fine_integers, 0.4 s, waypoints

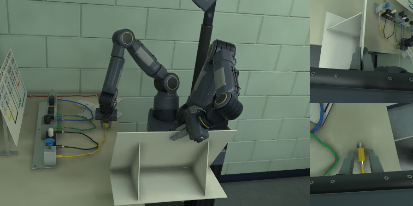R 380 -190 869, -7 -43 -90, -99 16 0, 31. L 241 488 1202, 56 -43 -71, -3 -87 50, 3. Base. Camera 612 1435 1788, -26 -87 -42, -96 24 10
37964,-18959,86942,17898,-21074,4135,3053,24125,48842,120180,25119,1728,7772,284,0,0,0

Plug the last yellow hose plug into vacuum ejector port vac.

38039,-19043,86698,17850,-21085,4131,0,24110,48825,120246,25075,1749,7759,28,-10,-1,0
